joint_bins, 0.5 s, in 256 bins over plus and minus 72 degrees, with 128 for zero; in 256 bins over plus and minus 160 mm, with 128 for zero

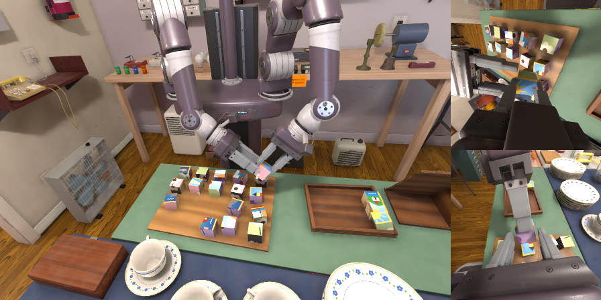R joints -28 14 54 92 112 44 8, 373 139 915, 12 79 -60, 98 0 20, 49. L joints 24 17 34 112 62 44 96, 375 180 914, 16 -61 -78, 11 79 -60, 38. Torso joints 690. Base. Camera 894 202 1357, -78 -22 -59, -20 98 -9

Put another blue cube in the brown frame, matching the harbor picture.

145 119 117 149 103 121 153 162 132 126 125 124 113 127 115 1 128 128 128 128
